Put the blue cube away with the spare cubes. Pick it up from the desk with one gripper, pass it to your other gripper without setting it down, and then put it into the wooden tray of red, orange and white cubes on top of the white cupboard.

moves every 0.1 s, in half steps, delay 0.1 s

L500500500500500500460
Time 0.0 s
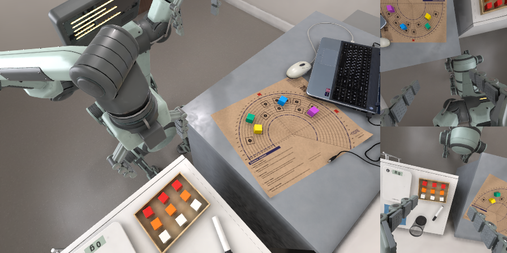C559 R474597293500600500576500565116e395557317 L496587386500600500424500435116e500554467

L510508500500500500460
L525520498498500498460
L543538495495498495500
L560552493489496490460
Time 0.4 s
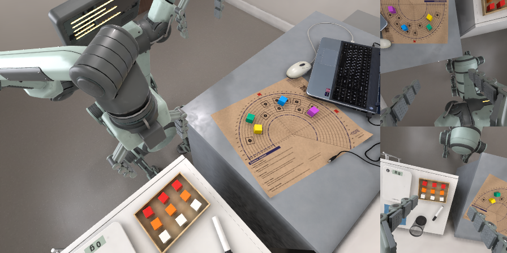C559 R474597293500600500576500565116e395557317 L500590386501600499424500434110e501555467

L572562493486494488460
L576564494486494486460
L578564494486494486473
L578564492486494486500
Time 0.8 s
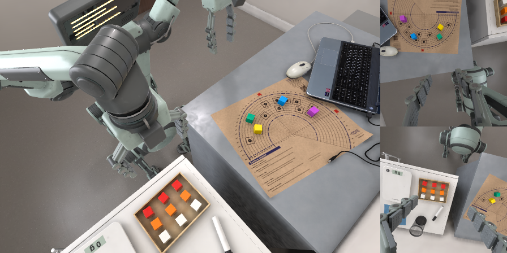C559 R474597293500600500576500565116e395557317 L516604385510599490427501431055e508563473

L578566492486494486500
L578566492484494483500
L578564492484494483500
L576564494486494486500
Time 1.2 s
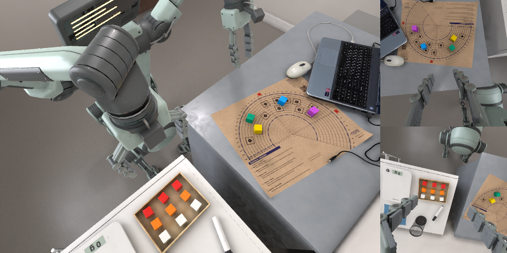C559 R474597293500600500576500565116e395557317 L533619384522596480431501428050e514573479

L576566492486494486500
L578566492486492486500
L576566492486492486500
L575566490486494486500
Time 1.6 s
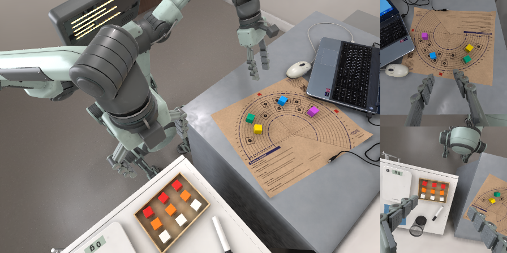C559 R474597293500600500576500565116e395557317 L550633383533590473435501424050e519585483

L571566487486494486500
L567566484486494486500
L555558484490496488500
L536544488493498493500
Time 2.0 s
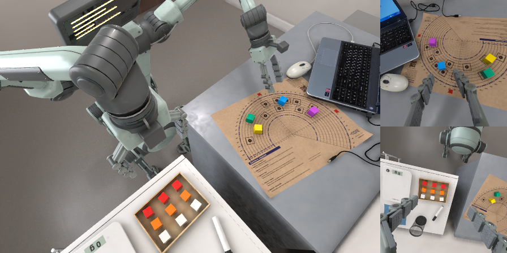C559 R474597293500600500576500565116e395557317 L565648380543584466438500422050e523595485

L519526493
L509508497
L502500498
hold
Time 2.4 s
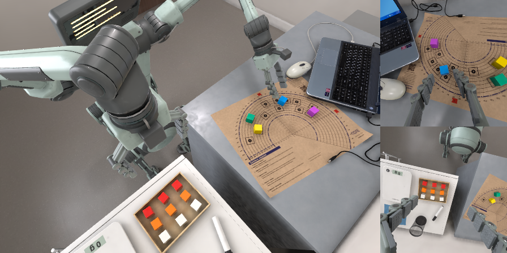C559 R474597293500600500576500565116e395557317 L569653379545582465438500421050e524596484

hold
L502502498
L505512493500498498500
L510522485
L515530484500498500500
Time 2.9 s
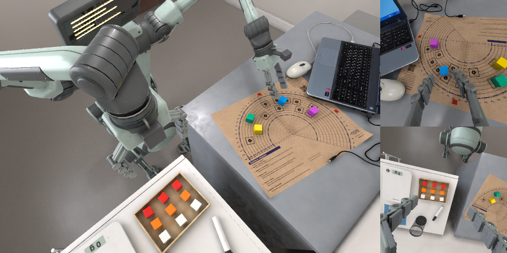C559 R474597293500600500576500565116e395557317 L569655378546582465439500421050e525594481

L517530484
L514526488e509502483
L509520491
L505512495
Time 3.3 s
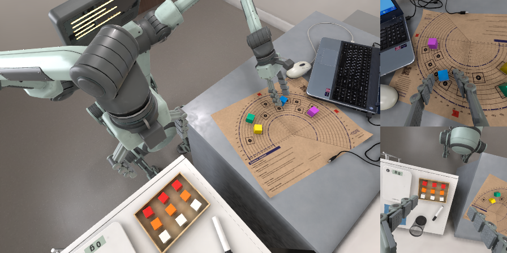C559 R474597293500600500576500565116e395557317 L573660375546582466439501421050e526593478

hold
hold
R500500500500500500460 L500500500500500500460
R500500500500500500460 L500500500500500500460
R500500500500500500460 L500500500500500500460
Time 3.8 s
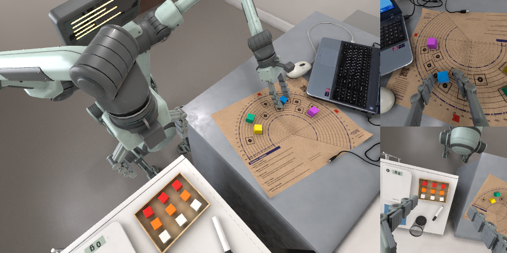C559 R474597293500600500576500565116e395557317 L573662374546582465439500420050e527593477

hold
R500500500500500500460
R500500500500500500460 L500500500500500500460
R500500500500500500460 L500500500500500500464
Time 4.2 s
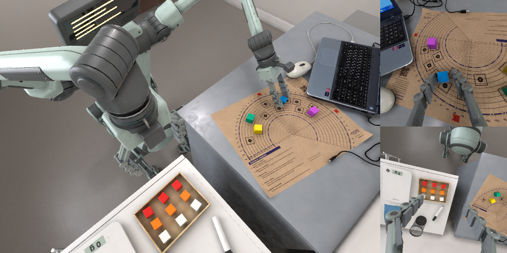C559 R474597293500600500576500565083e395557317 L573662374546582465439500420030e527593477

hold
hold
hold
hold
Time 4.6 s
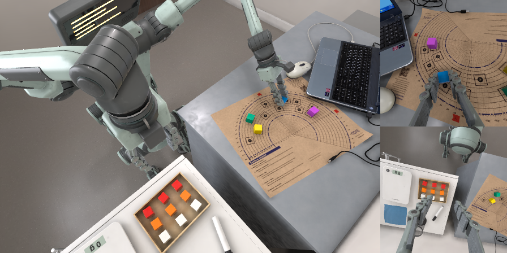C559 R474597293500600500576500565051e395557317 L573662374546582465439500420024e527593477

hold
R502500502 L500496500
R514502514506504501500 L500482500
R526504528512510502500 L500466500498500502500
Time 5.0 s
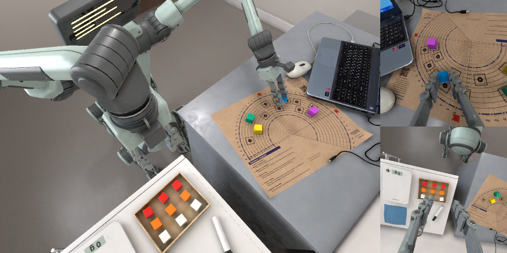C559 R475597293500600500576500565050e395557317 L573661374546582465439500420024e527593477

R533506536518518503500 L498460500488498512500
R536506540522522501500 L494458499478498521500
R538506542526524502500 L492460499476498525500
R536506542528524502500e536518500 L488464500476498525500
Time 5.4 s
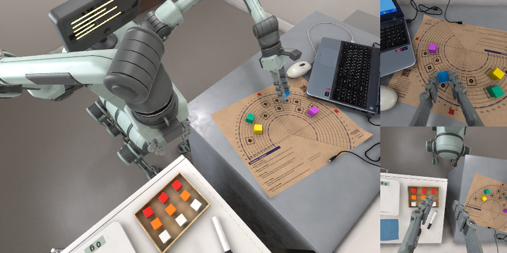C559 R482598302499599515584493553050e403560317 L572652374538582456441485421024e525596481

R536506540528524502500 L486466500474498524500
R536504540526526502500 L484468499474498524500
R536506540526524502500 L484468497476498525500
R536504540526524502500 L482466499476498525500
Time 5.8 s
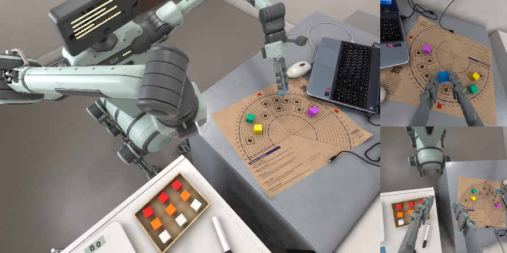C559 R490599311501594535593486534050e411564317 L569644374524577441447459425024e524607488

R536504540528524502500 L480468501474498526500
R536504540528526500500 L480470499474498526500
R538506540526526500500 L480470499476498525500
R536504540526524502500e503510494 L478468501476496525500
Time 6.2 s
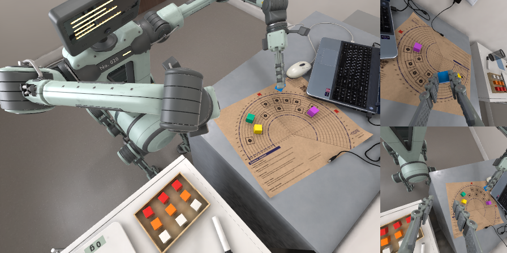C559 R497600320507585553598484512050e414569315 L565637374512567427458436435024e523618492

R536504540526524502500 L478470501474496526500
R536504538528524502500 L476470500474498526500
R536504538528524502500 L476470498474500524500
R538504538526526502500 L476470498474498524500e487550506
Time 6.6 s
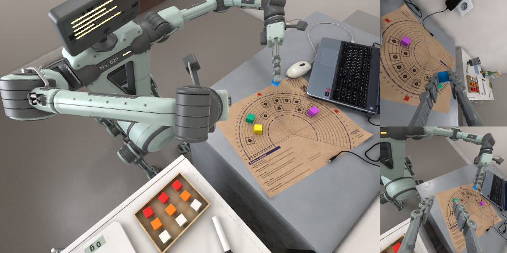C559 R506601330517571568599487489050e415572312 L559629374501550413475416451024e520634494

R538502540526526500500 L476472500476498525500e488550502
R536504538526526500500 L475472502476498525500e486554500
R537506536526524502500 L474470500474498526500e484554499
R536504538526524502500 L473472502474498526500
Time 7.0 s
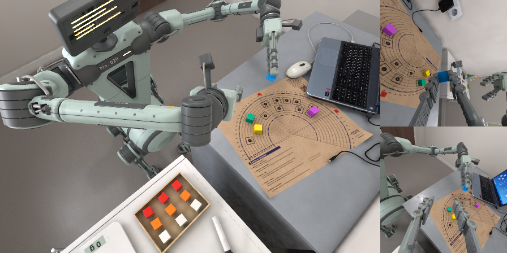C559 R514602340529557576595494468050e413574309 L553623374496531405493405469024e517646495

R536502538526526500500e488502488 L475472502474498524500
R536502538528526500500e487502490 L476470500474498524500
R538504538526526502500 L474472500474498524500
R539506537526524502500 L475472502474498524500
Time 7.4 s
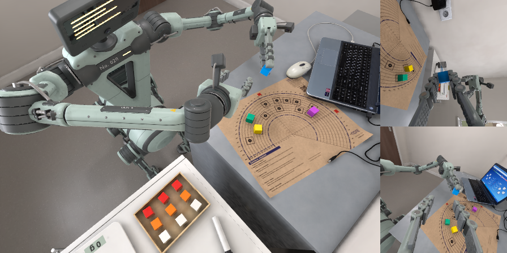C559 R522603349543542580587505450050e411575307 L548617374494511401511401489024e513657494

R536502538526524500500 L475470502474498526500
R535504536526524500500 L475472502476498525500
R533504534518518501500 L475472502481498519500
R528504529510512502500 L478476501486500514500
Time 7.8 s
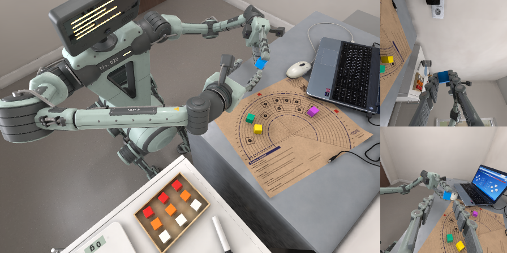C559 R529604356555530578578516440050e411578305 L543611374496493400527404506024e509665492

R517502519506506501500 L486486500491500507500
hold
L500500500
hold
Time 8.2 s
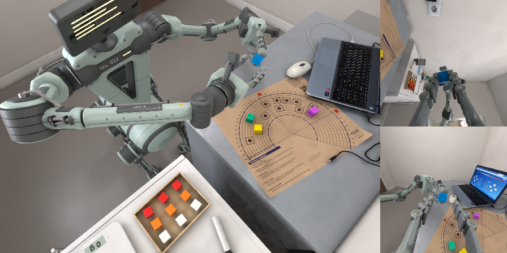C559 R532604359557527577576518437050e413579305 L540608374496487401531405511024e507668492

hold
R507504509498500498500e505496507
R513506520
R516508527
R516508525
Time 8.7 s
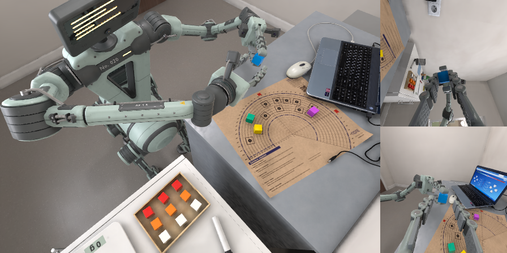C559 R534605361558527577576517437050e414579306 L540608374496487401531405511024e507668492

R515508521
R514506516
hold
hold
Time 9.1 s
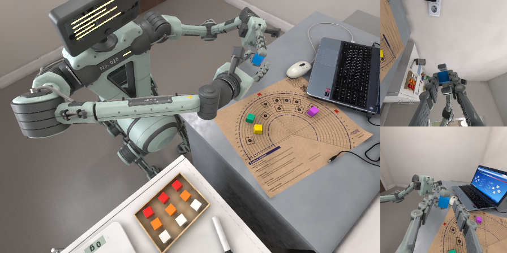C559 R537606366558527577576517437050e418580308 L540608374496487401531405511024e507668492

hold
hold
hold
R505500495500494498500
R508500489500490498500
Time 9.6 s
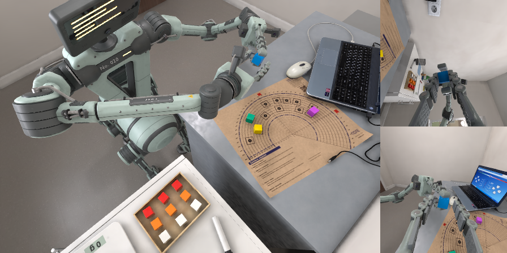C559 R537606366558527577576517437050e418580308 L540608374496487401531405511024e507668492

R510500485
R508498489
R503500492
hold
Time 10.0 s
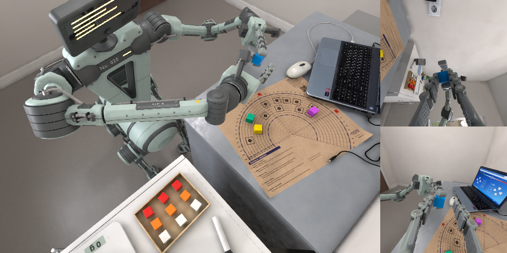C559 R539606364554527580579517441050e421583309 L540608374496487401531405511024e507668492

R500500498
hold
hold
R494500511500504502500
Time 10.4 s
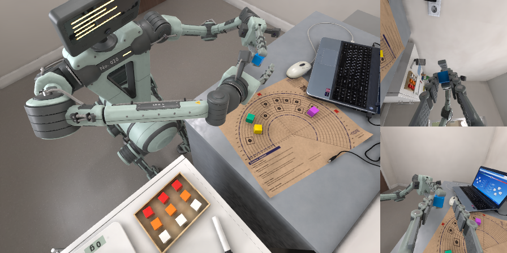C559 R539606364554527580579517441050e421583309 L541608374496487401531405511024e507668492

R487502520500508502500
R489500517500506500500
hold
hold
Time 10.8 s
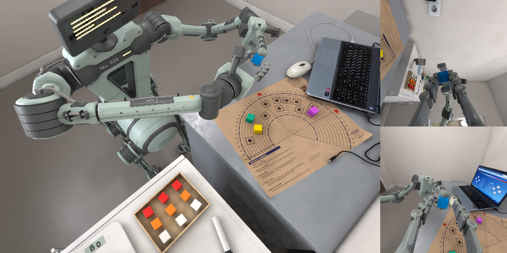C559 R537607366557527577576517437050e418581308 L540608374496487401531405511024e507668492

R500500500500500500500
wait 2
R500500500500500500460
R500500500500500500460
R500500500500500500460
hold
R500500500500500500460
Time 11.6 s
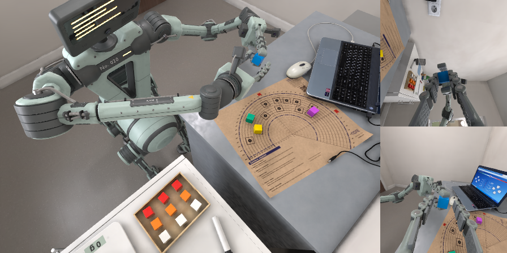C559 R537607366557527577576517437049e418581308 L540608374496487401531405511024e507668492

R500500500500500500460
hold
hold
hold
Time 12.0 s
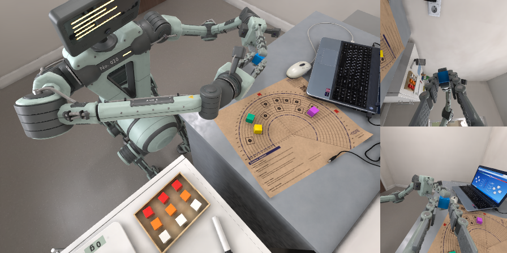C559 R537607367557527577576517438024e418581308 L541609374496487401531405511024e507668492

hold
hold
hold
L498500502500502500526
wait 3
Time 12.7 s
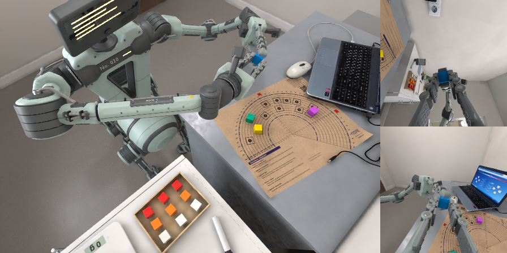C559 R537607366558527577576517437024e418581308 L540609374496487401531405511026e507668492

hold
hold
hold
hold
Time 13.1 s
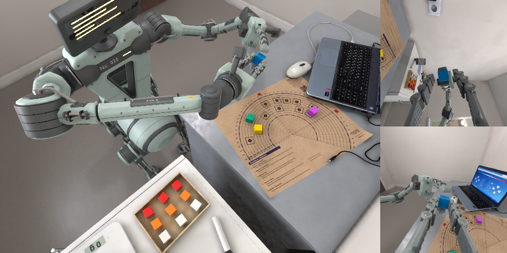C559 R537607366557527577576517437024e418581308 L540608374496487401531405511050e507668492

R491496491e492492499 L503500509
R480492475e479488493 L503502521
R463494454493500505500 L502504537
R448504433484498514500 L503506547
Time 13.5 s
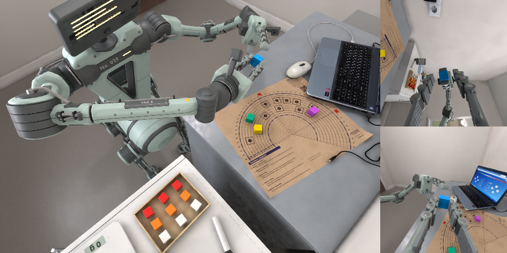C559 R534606362557528577576517437024e416579307 L541609377495487401531405511050e506669492

R440514422475496518500 L504506553
R438524417468496521500e467454517 L505508556e468520509
R438530417468496523500e474456522 L504508549
R438532417468496523500e478474511 L502506541500500500500
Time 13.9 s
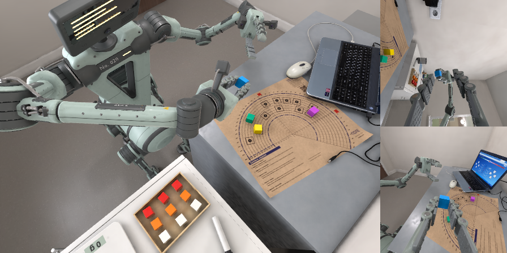C559 R522609345551549570575514436024e407571307 L541610389496487401531405511050e499675493

R440536416468496525500e479496495 L502502525
R440538416468498525500e481502489
R439538413468498523500e481504489 L500500502
R438536415466496523500e483506489
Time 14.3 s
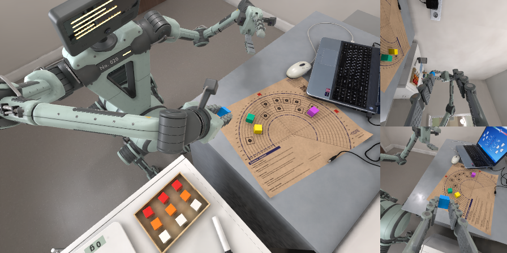C559 R507618324538574555574510434024e400569306 L541611394496487401531405511050e496677494

R438536415466496523500e489504492 L500500500
R440536418468496523500e491504494
R438536415468498523500e491506491
R439536413468498525500e492510489
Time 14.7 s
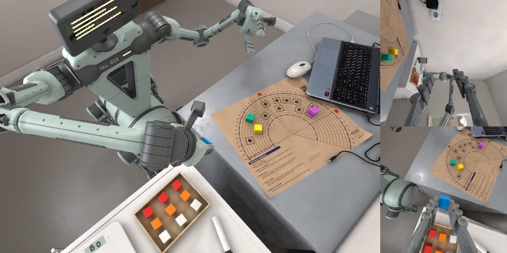C559 R496625307526589538575506434024e398570304 L541611394496487401531405511050e496677494

R440538416468496525500e493510491
R444544416466496523500e494512489
R448552421468496523500e498514489
R457562426470498522500e502522486
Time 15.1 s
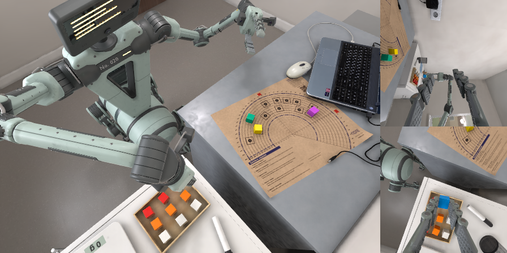C559 R482635286508599512576502435024e395573301 L541611394496487401531405511050e496677494

R471562441475498516500e506524485
R486554463486498510500
R497536483
R501516494
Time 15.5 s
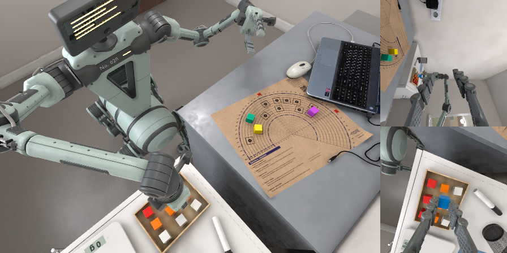C559 R479646277500600501576501435024e397578298 L541611394496487401531405511050e496677494

R500504498498500500500
hold
hold
hold
R500516498
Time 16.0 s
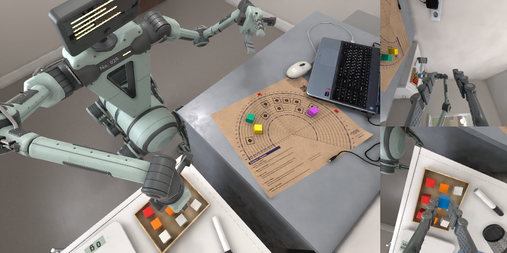C559 R479647277500600500576500435024e397578298 L541611394496487401531405511050e496677494

R500534498e498522488
R500544498e495532481
R500540498
R500530500
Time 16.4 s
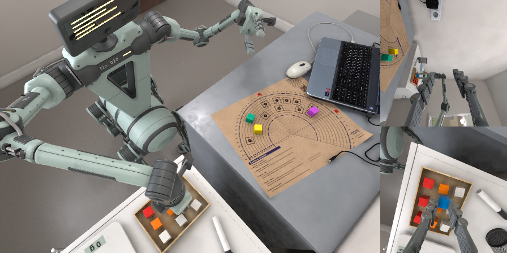C559 R479653277500600500576500435024e396582296 L541611394496487401531405511050e496677494

R500520500
R500510500
hold
hold
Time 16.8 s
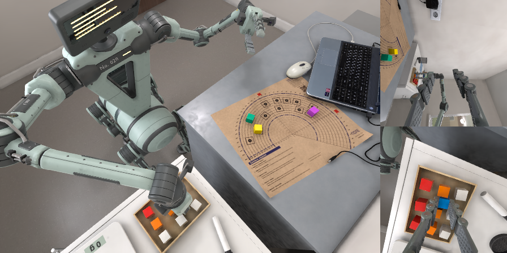C559 R479657277500600500576500435024e397584295 L541611394496487401531405511050e496677494

R500500500
hold
hold
hold
R500502500500500500511
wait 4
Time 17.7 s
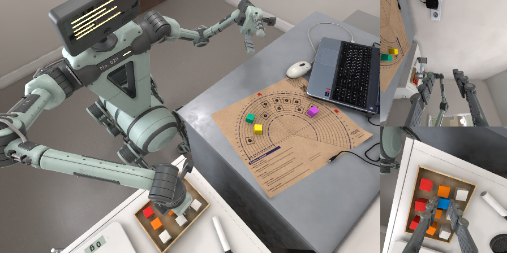C559 R479658277500600500576500435035e396584295 L541611394496487401531405511050e496677494

hold
R500494500
R500482500
R500464500
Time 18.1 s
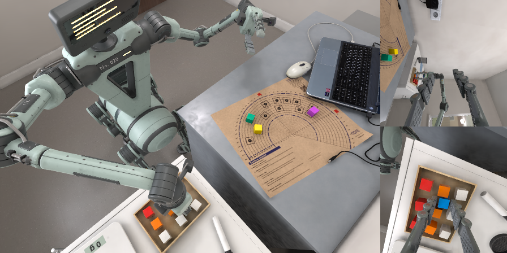C559 R479656277500600500576500435035e396583295 L541611394496487401531405511050e496677494

R500444502
R494430509
R485422528
R476424547e469456519
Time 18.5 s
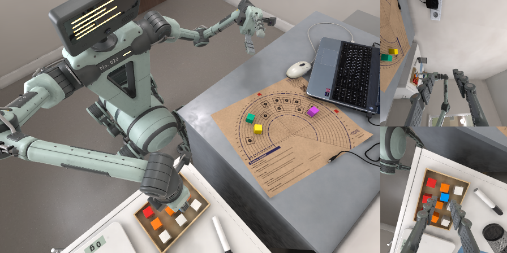C559 R477641279500600500576500435035e394578297 L541611394496487401531405511050e496677494

R468438562e458456520
R465456565e457466515
R471474552e466478511
R482488536e481486507
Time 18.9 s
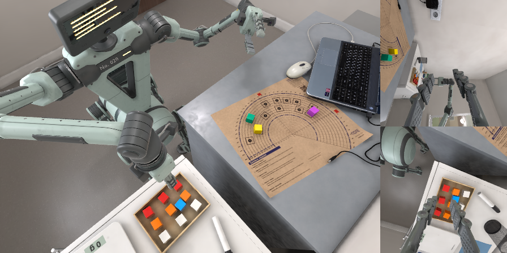C559 R470631292500600499576499435035e385570301 L541611394496487401531405511050e496677494

R491496517
hold
hold
hold
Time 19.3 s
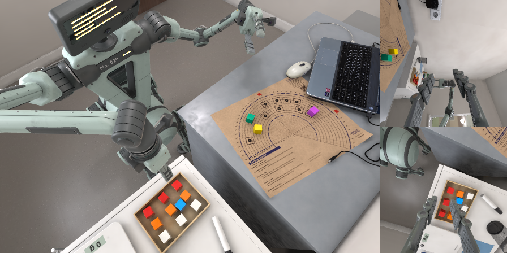C559 R469630294500600500576500435035e384569301 L541611394496487401531405511050e496677494

hold
hold
hold
hold
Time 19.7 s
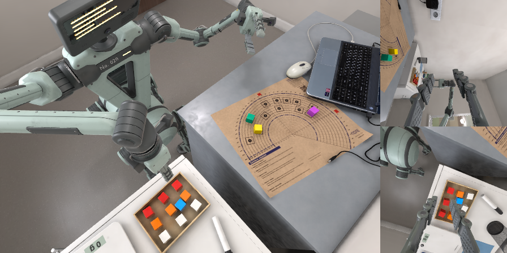C559 R469630294500600500576500435035e384569301 L541611394496487401531405511050e496677494

hold
hold
hold
hold
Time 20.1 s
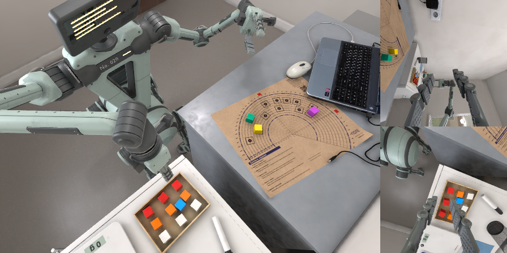C559 R469630294500600500576500435035e384569301 L541611394496487401531405511050e496677494

done
